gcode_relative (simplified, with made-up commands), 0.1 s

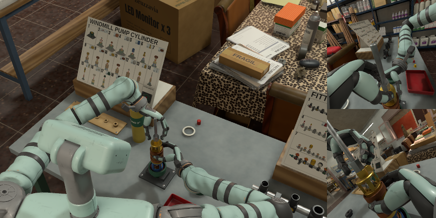R 466 -123 147, 24 95 -22, 97 -24 0, 39, tips 13 15 104, 21 66 105, 5 66 105. L 468 -117 226, -52 -8 -85, -15 99 0, 32, tips 13 -17 104, 20 -61 105, 5 -62 105. Base. Camera -414 -245 1214, 72 8 -69, 10 -100 -1

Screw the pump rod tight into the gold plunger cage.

T1 G91 G1 X0.0 Y0.0 Z0.0 A0.0 B0.0 C0.0 S24.9
T1 M100 (thumb) 1.0 -9.0 2.0
T1 M100 (index) 1.0 5.0 1.0
T1 M100 (middle) 0.0 4.0 1.0
T2 G91 G1 X7.9 Y1.4 Z2.0 A0.0 B0.0 C0.0 S50.2
T2 M100 (thumb) -0.1 4.9 0.0
T2 M100 (index) 0.0 -5.0 0.0
T2 M100 (middle) 0.0 -5.0 0.0
